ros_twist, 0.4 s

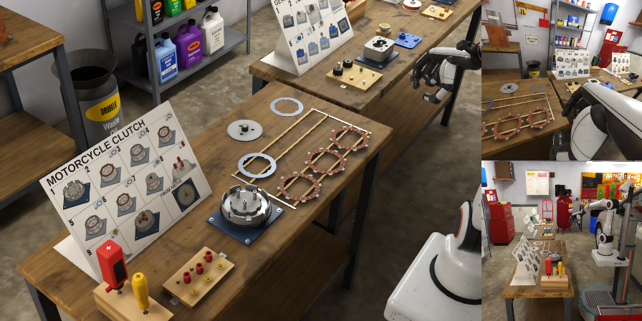R 380 -334 244, 28 31 -91, 77 -64 2, 23, tips 23 34 155, 24 94 157, 9 62 105, -14 57 94, -31 55 85. Base. Camera -9 1026 1108, 46 -61 -65, -80 -61 0

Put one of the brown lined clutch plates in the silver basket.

twist: {linear: {x: 0.051, y: 0.001, z: -0.052}, angular: {x: -0.33, y: 0.16, z: 0.58}}
gripper: {position: 0.019}
thumb: {thumb_x: 0.000, thumb_y: -0.002, thumb_z: 0.000}
index: {index_x: 0.000, index_y: -0.003, index_z: 0.000}
middle: {middle_x: 0.000, middle_y: -0.001, middle_z: 0.001}
ring: {ring_x: 0.001, ring_y: 0.001, ring_z: -0.001}
little: {little_x: 0.000, little_y: 0.000, little_z: 0.000}
cmd_vel: {linear: {x: 0.000, y: 0.000}, angular: {z: 0.000}}
